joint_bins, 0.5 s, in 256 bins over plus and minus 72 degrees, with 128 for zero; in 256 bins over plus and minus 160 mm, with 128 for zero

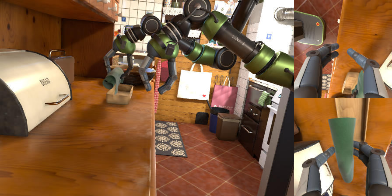R joints -16 12 102 -15 -62 -163, 630 -97 127, 24 0 -97, -97 0 -24, 38, tips 0 -27 145, 12 28 146, -12 28 147. L joints -13 -7 128 -15 -77 -162, 470 162 132, 9 1 -100, 99 12 9, 20, tips 0 19 146, 12 -18 146, -12 -18 147. Torso joints 741. Base. Camera 483 811 253, 1 -97 -23, -100 -3 9

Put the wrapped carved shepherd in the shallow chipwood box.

127 128 128 127 128 128 49 128 128 128 128 128 128 128 127 128 129 128 128 129 128 127 42 128 128 128 128 128 128 128 128 128 128 128 52 128
